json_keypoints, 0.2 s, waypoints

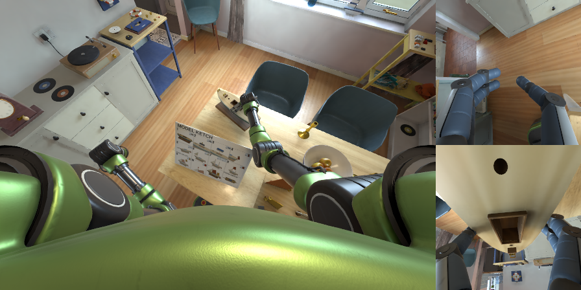R 757 -143 910, 33 32 -89, -69 72 0, 103, tips 0 -59 146, 12 60 147, -12 62 147. L 320 552 1005, -9 69 -72, 63 -52 -58, 27, tips 0 22 146, 12 -21 147, -12 -21 147. Base. Head 0 66. Camera 97 1 1731, 40 0 -91, 0 -100 0
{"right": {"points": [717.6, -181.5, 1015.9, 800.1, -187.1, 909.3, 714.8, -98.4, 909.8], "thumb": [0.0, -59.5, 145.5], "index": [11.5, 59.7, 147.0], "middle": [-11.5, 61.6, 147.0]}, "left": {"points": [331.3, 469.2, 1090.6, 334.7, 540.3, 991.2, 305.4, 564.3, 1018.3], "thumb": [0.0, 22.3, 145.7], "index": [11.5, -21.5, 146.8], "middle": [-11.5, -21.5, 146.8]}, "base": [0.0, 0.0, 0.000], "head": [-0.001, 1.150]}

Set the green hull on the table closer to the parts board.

{"right": {"points": [702.4, -207.6, 1018.2, 777.7, -207.6, 910.2, 703.4, -128.9, 912.6], "thumb": [0.0, -21.1, 143.5], "index": [11.5, 28.1, 147.1], "middle": [-11.5, 28.0, 147.0]}, "left": {"points": [330.0, 469.0, 1090.8, 333.8, 539.9, 991.3, 304.0, 564.3, 1018.7], "thumb": [0.0, 22.5, 145.8], "index": [11.5, -22.1, 146.8], "middle": [-11.5, -22.1, 146.8]}}
